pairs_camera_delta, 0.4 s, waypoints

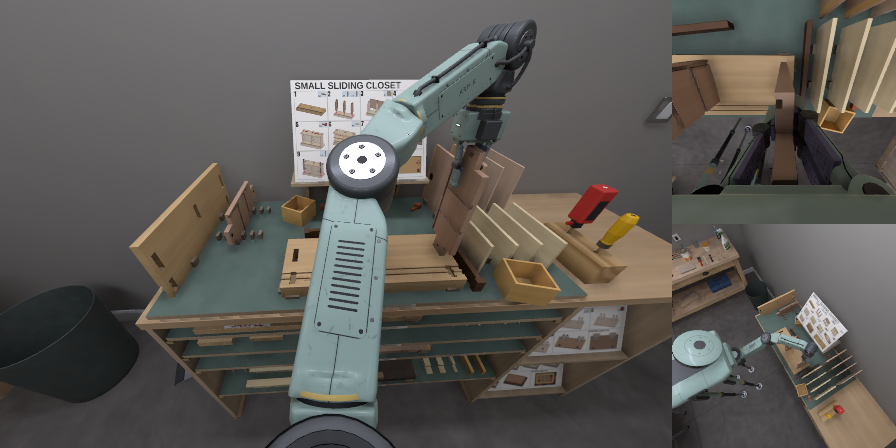R 296 -106 531, 1 83 56, 100 -4 4, 14. Base. Camera 508, 0 -80 -60

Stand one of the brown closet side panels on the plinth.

position x=+0 y=-1 z=+2 rotation rx=-0.1 ry=-0.3 rz=+0.4 grip=-14 | base forward=+0 left=+0 turn_left=+0.0
